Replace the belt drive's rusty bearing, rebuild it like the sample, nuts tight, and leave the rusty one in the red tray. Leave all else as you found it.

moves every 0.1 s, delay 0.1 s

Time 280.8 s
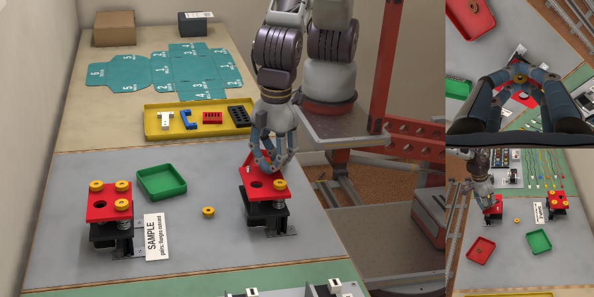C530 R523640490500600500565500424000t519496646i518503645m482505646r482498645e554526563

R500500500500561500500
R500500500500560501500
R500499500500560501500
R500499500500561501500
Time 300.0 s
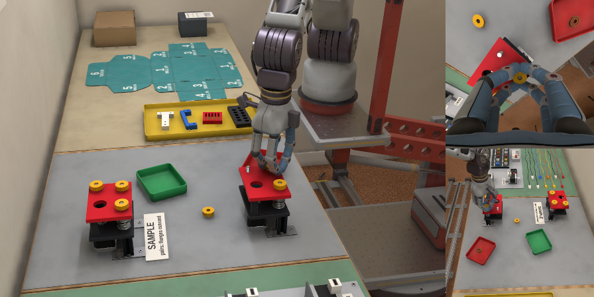C530 R523641490500600500564500577000t519495646i518506646m482506646r482494646e553526562

R500500500500551501500t500511494i500483491m500482491r500517491
R500500500500558501500
R500500500500560500500t499512494i500482491m500481490r500518491
R500500500500560500500t499514493i500480489m500479488r500520489
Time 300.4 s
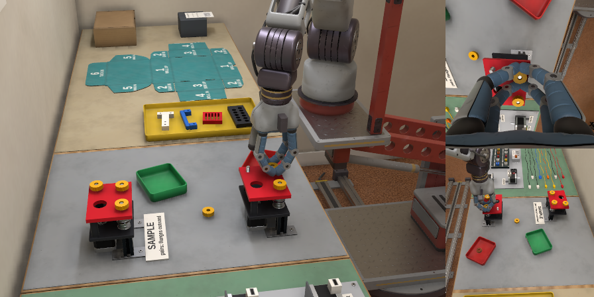C530 R523641490500600500599500512000t519495646i518505646m482505646r482495646e554526562

R500500500501561500500t499515492i500478488m500477487r500522488
R500500500501561500500t500516492i500477487m500476486r500523487
R500500500500560501500t500516491
R500500500500560501500
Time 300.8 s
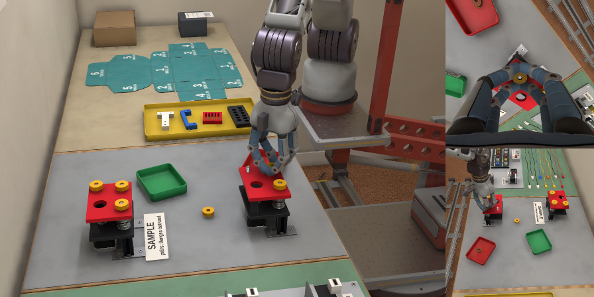C530 R523641490500600500572500431000t519495646i518505646m482505646r482495646e553526562

R500499500500561501500
R500500500500561500500
R500500500500560500500
R500500501500560500500
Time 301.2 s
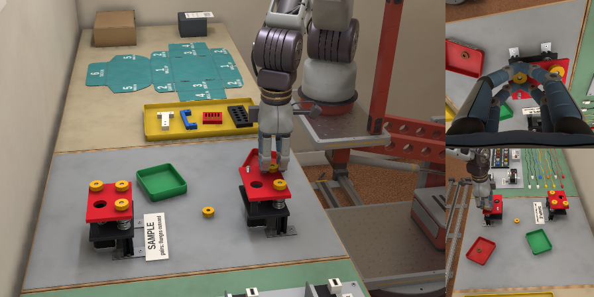C530 R523641490500600500492500400000t519495646i518505646m482505646r482495646e553526562

R500500500500561501500
R500500500500561501500
R500500500500560501500
R500500500500560500500
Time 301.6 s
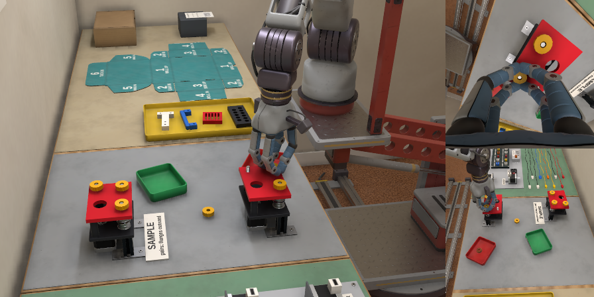C530 R523641490500600500418500443000t519495646i518505646m482505646r482495646e553526562

R500500500500561500500
R500500500500561500500
R500500500501560501500
R500500500501560501500
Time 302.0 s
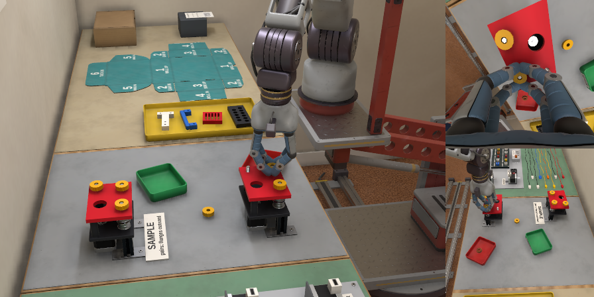C530 R523641490500600500404500527000t519495646i518505646m482505646r482495646e553526562

R500500500500560501500
R500499500500561501500
R500499500500561500500
R500500500500555500500t500512494i500482490m500479488r500520489
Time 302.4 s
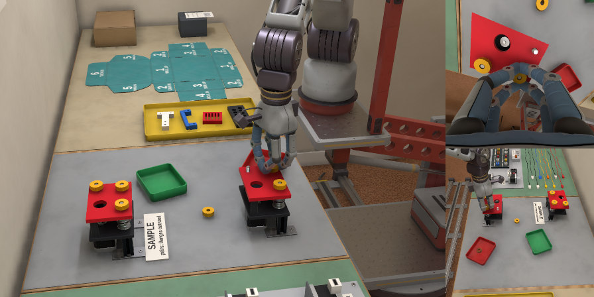C530 R523641490500600500460500592000t519496645i518503645m482505646r482495646e553526562

R500500500500547501500t500503497i500493495m500490494r500509494
R500500500500532501500t499493500i500506500m500504499r500495499
R500499500500515500500t499490501i500511501m500509500r500490500
Rt499490502i500513502r500491501
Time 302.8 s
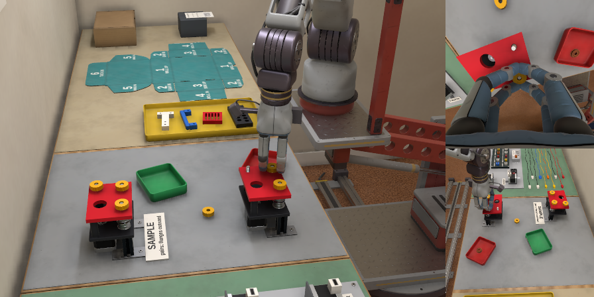C530 R523641490500600500517500599000t519494645i518504644m482507646r482493645e553526562

R500500500t500493502i500511503r500492502
Rt500497501i500505501r500497501
Rt500499500i500501500
R500500500500498500500i500499500
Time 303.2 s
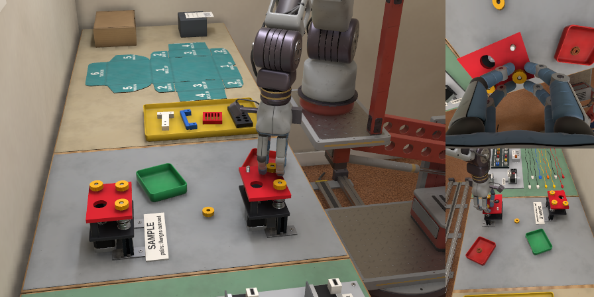C530 R523641490500600500518500598015t518485647i518516647m482514646r482485647e553526562

R500500500500486500500t500501500
R500500500500471500500
R500500500500458500500
R500500500500449500500
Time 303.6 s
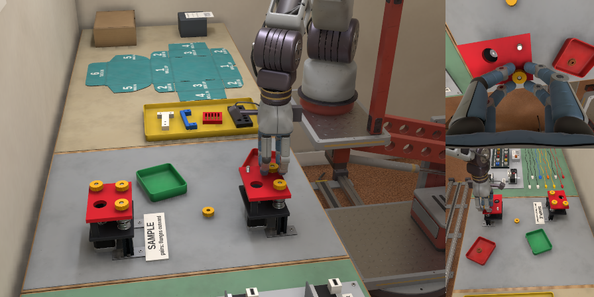C530 R523641490500600500490500599014t518486647i518515647m482514646r482485647e553526562

R500500500500445499500
R500500500500445499500
R500500500500445499500
R500500500499444499500
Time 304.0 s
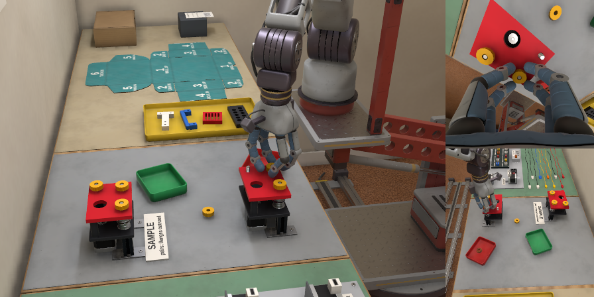C530 R523641490500600500422500563013t518486647i518515647m482515646r482485647e553526562

R500500500499444499500
R500500500500444500500
R500500500500444500500
R500500500500445499500t500498500i500501500m500502500r500499500
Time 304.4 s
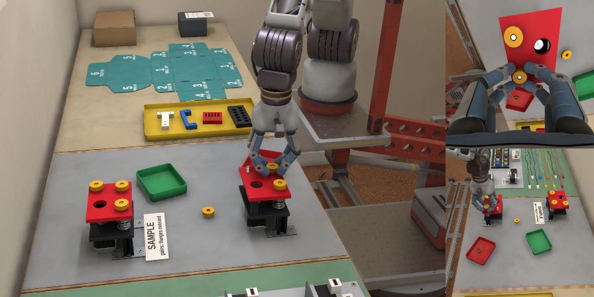C530 R523641490500600500401500485013t518486647i518515647m482515646r482485647e553526562

R500500500500445499500t500495500i500505500m500505500r500495500
R500500500500446500500t500492500i500508500m500508500r500493500
R500500500500453500500
R499500500500463499500i500504500r500496500
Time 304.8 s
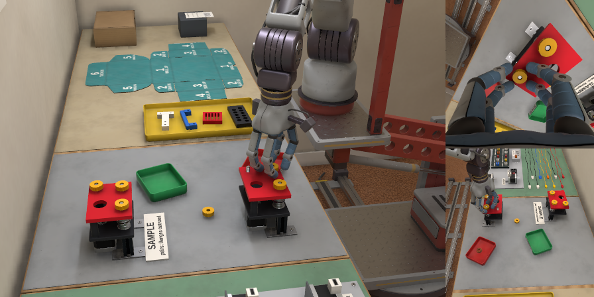C530 R523641490500600500441500419024t518480647i518520647m482520646r482480647e553526562

R492500503500478499500
R485500506t500503500i500497500m500498500r500502500
R488500505t500506500i500494500m500495500r500505500
R496500501
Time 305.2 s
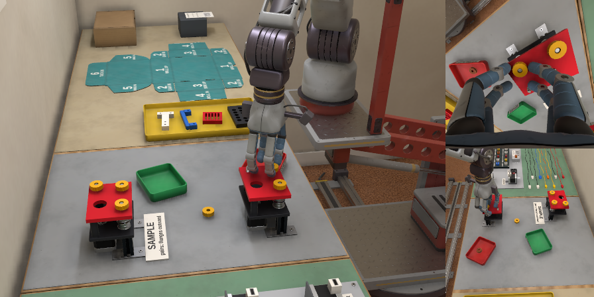C530 R519641491500600500464500407026t518479647i518521647m482522646r482479647e552526563

Rt500505500i500499500m500495500r500505500
Rt500500499m500495500r500504500
Rt500510496i500486495m500489496r500511496
Rt500527486i500461479m500467482r500533481
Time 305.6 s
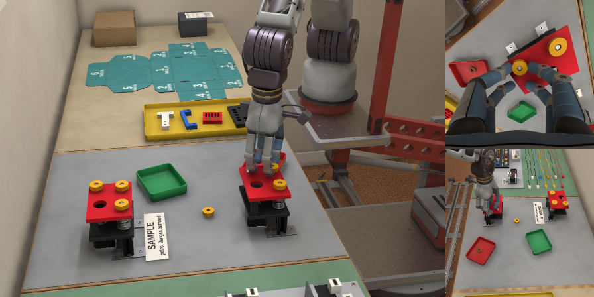C530 R519641491500600500464500407023t518481647i518520647m482517647r482485647e552526563

Rt500540475i500447460m500454465r500546463
Rt500539475i500448460r500538469
Rt500533481i500454469m500470479r500530479
Rt500528486i500461478m500477486r500523487
Rt500521490i500469484m500484492r500515492
Rt500517493i500475489m500490496r500509496
R500500500500501500500t500519492i500472487m500487494r500513494
R501500502500510500500t500522490i500468484m500483491r500517491
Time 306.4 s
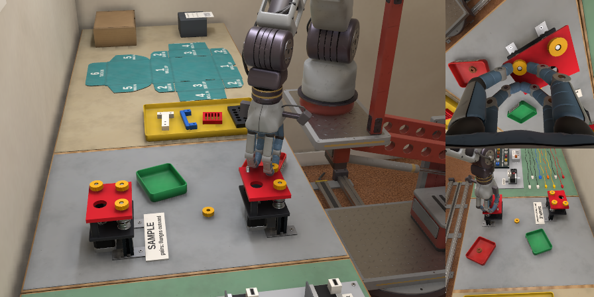C530 R519641491500600500464500407019t518483646i518518647m482506642r482495642e552526563

R501500503500521500500t500523489i500467483m500482489r500518489
R502500504500529500500
R503500504500533501500t501524489
R504500504500534501500
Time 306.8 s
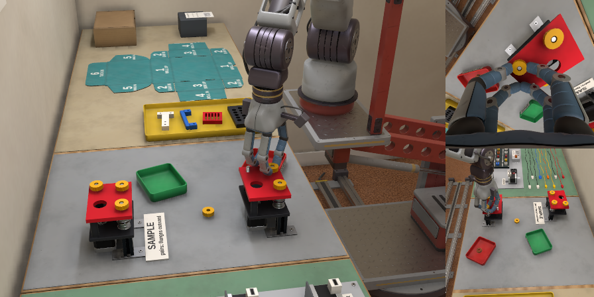C530 R519641492500600500441500419019t518483646i518517646m482506642r482496642e552526564

R504499503500534500500
R504500502500529500500
R503500502500523500500
R503500501500521500500
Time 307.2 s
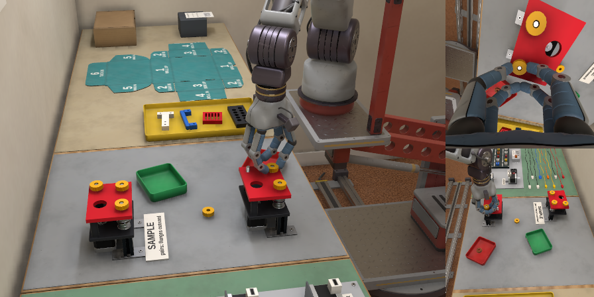C530 R521641494500600500411500455019t519483646i518517647m482506642r482496642e553525565

R503500501500521500500t500526487i500464480m500479487r500520487
R503500501500520500500t500530483i500459474m500473482r500526482
R503500500500520500500t500534480i500454468m500468477r500531477
R503499500500521500500t500538476i500450462m500464472r500535472
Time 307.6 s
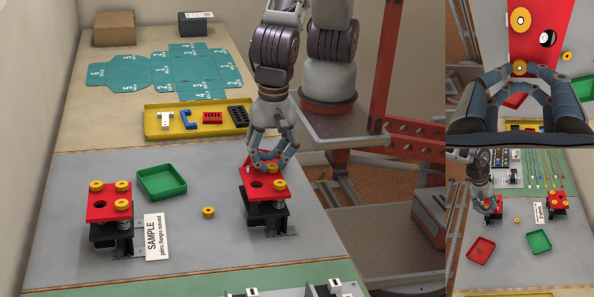C530 R522641494500600500401500484019t518483646i518517646m482506642r482496641e554525565

R503499500500520500500t501541472i500446455m500461466r500538466
R502500500500515500500t501544468i500444449m500458460r500541460
R501500500500510500500
R500500500500498500500t502543468r500541461
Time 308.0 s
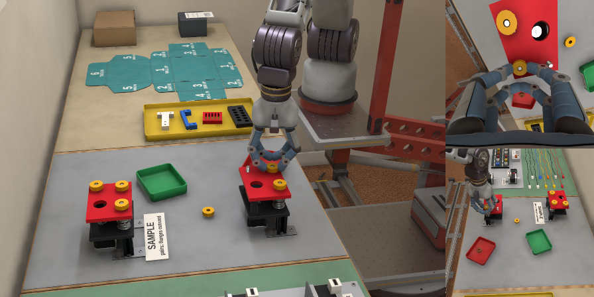C530 R524641494500600500401500510018t517484646i518517646m482505642r482496641e554524565

hold
hold
hold
hold
R500499500500508500500
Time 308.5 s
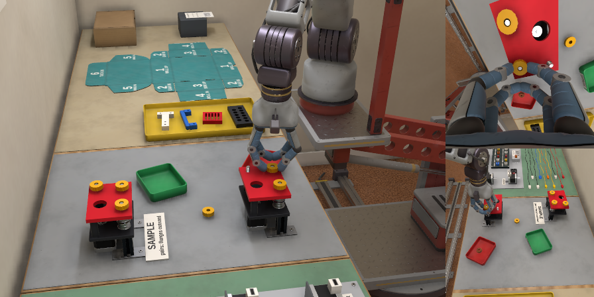C530 R524641494500600500400500508018t519484645i518518646m482505641r482497641e554524565

R501498499500515500500
R501499499500517500500
R501499499500517500500t500534479i500451465m500465472r500534473
R501498499500513500500t501513495i500480492m500486493r500513493
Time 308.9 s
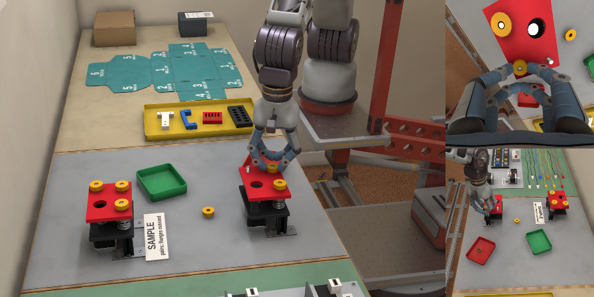C530 R524641494500600500403500522018t518484645i518518646m482505641r482497641e554524565

R501499502500507500500t500499500i500500501m500499500r500501500
R501499502500503500500i500501500m500501500r500500499
Rt500500499r500500499
Rt500500499i500500499m500500499r500500499
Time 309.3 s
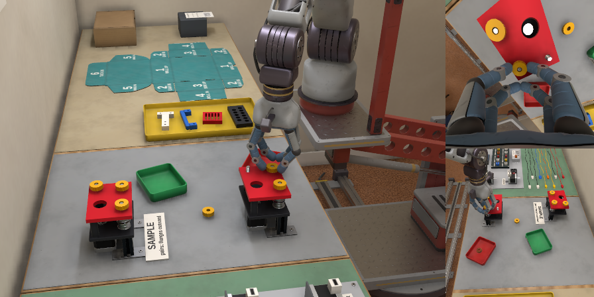C530 R524641494500600500406500534022t518481646i518519647m482507643r482495642e554524565

Rt500499500i500502500m500501500r500499500
Rt500498500i500503499m500502500r500498500
Rt500498500
R500499500i500501500
R500493500m500507502r500492502
R498487500500499500500t500500501m500510503r500489504
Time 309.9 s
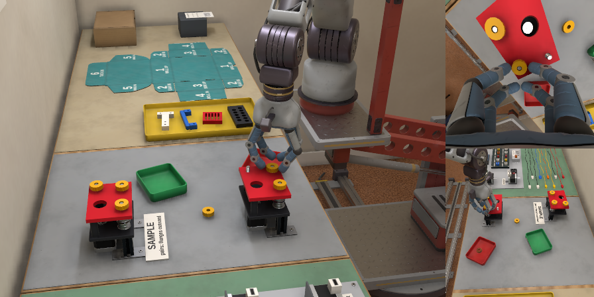C530 R525641494500600500406500534028t518478646i518522646m482510642r482492641e555524565

R492487500500495500500m500510503r500488504
R483492499500488500500t500500501m500507502
R471496497500478500500m500504502r500495502
R462498496500468500500m500503501
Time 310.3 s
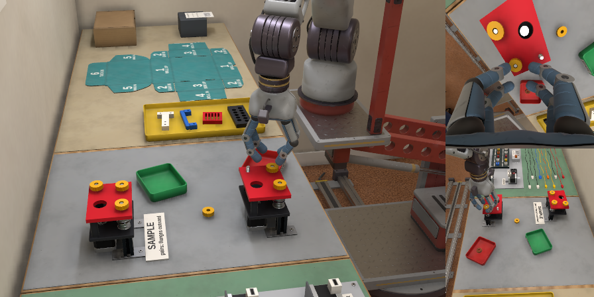C530 R521636494500600500403500526028t518478647i518522647m482519645r482481645e554524567

R457499495500460500500r500498501
R457501495500455499500t500499500
R458505494500453500500
R461511493500453500500
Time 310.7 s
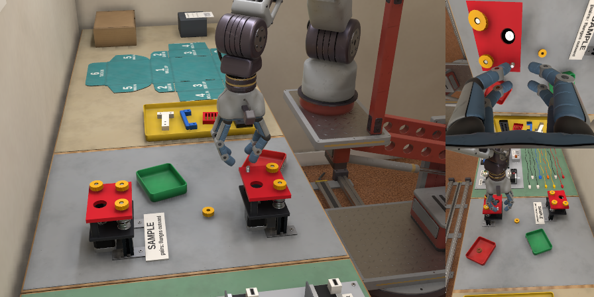C530 R504635492501600500404501472028t519478647i518522647m482522647r482478647e545528563

R467518492499453500500
R472525492499454500500
R479531492500454500500
R484535492500456500500
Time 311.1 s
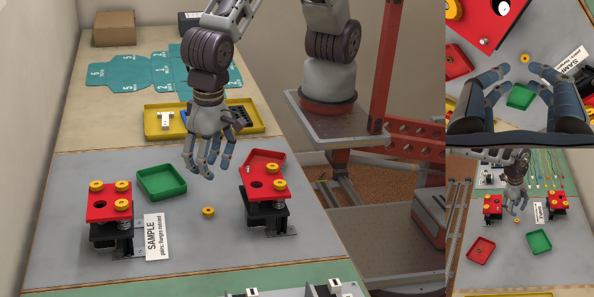C530 R489642489500600500444500417029t518477647i518522647m482522647r482478647e536536558

R491534493499463500500
R496529496499472500500
R499521498500482500500
R500513499500491500500
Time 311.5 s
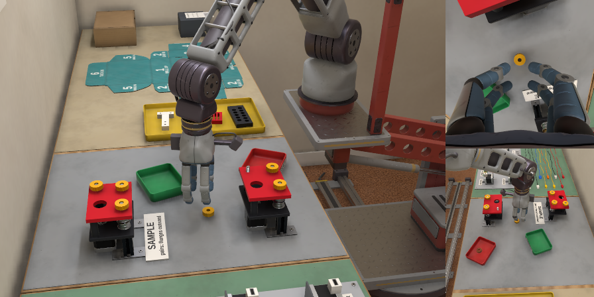C530 R484656486500600500495500400029t519477647i518522647m482522647r482478647e530544551

R500506499500496500500
hold
hold
hold
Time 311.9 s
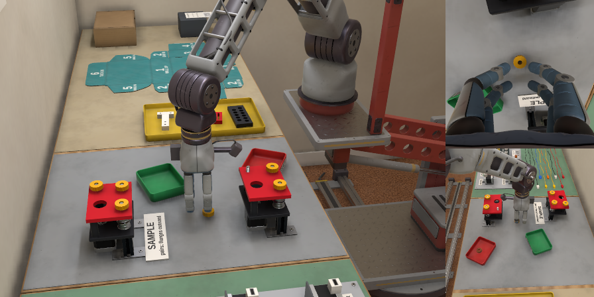C530 R484660486500600500504500400029t519477647i518522647m482522647r482478647e530546550

hold
R501503500
R501507500
R501512500
R500514500
R500512500
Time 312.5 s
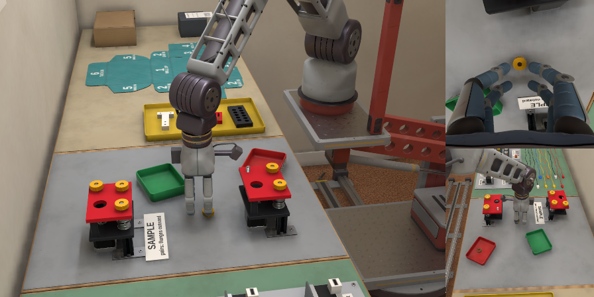C530 R485663486500600500504500400029t519477647i518522647m482522647r482478647e529547549

R500507500
R500503500
hold
Rt500502500i500498500m500498500r500502500
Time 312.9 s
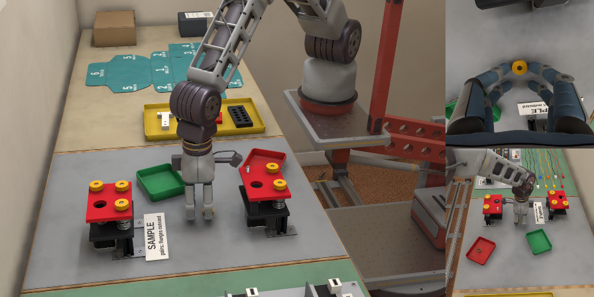C530 R485666486500600500504500400029t519477647i518522647m482522647r482478647e528548548

Rt500506500i500494500m500495500r500505500
Rt500509500i500495500m500492500
Rt500506500i500495500m500495500r500505500
Rt500500499i500500499m500495500r500505500
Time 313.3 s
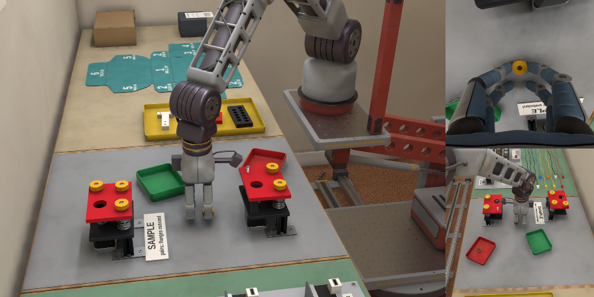C530 R485666486500600500504500400023t519481647i518520647m482518647r482481647e528548548

Ri500499499m500496500r500505500
Rt500508498i500491497m500494498r500506498
Rt500514496i500483495m500488495r500512495
Rt500518494i500478492m500483492r500517492
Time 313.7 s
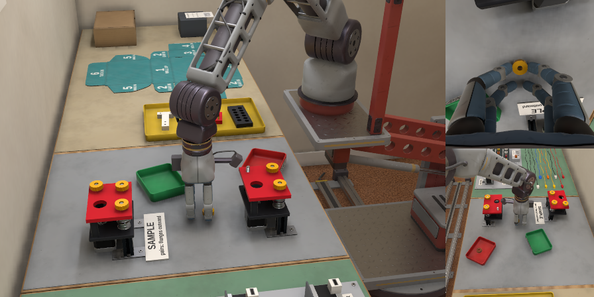C530 R485666486500600500504500400021t519483647i518520647m482512646r482488646e528548548

Ri500477491r500513493
Ri500476491r500510495
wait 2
R500494500
R500486500500498500500
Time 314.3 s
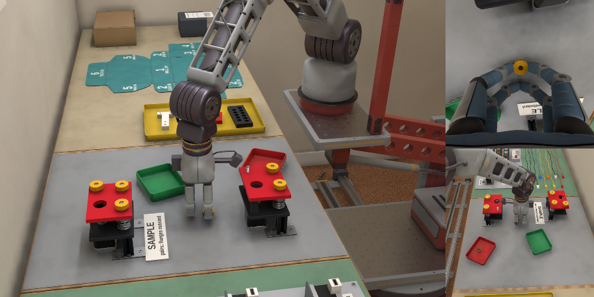C530 R485666486500600500504500400019t519484647i518520647m482506643r482494643e528548548

R501474498500487500500
R501467496500474500500
R503463494500463500500
R506463493499455500500
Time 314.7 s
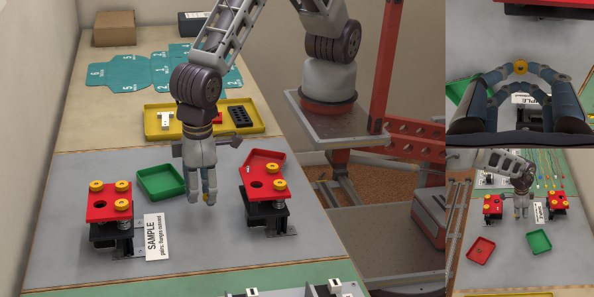C530 R485655485500600500529500404019t519484647i518520647m482506643r482494643e531544551

R510464494500452500500
R512466496500451500500
R517470498500451499500
R524474500500451499500
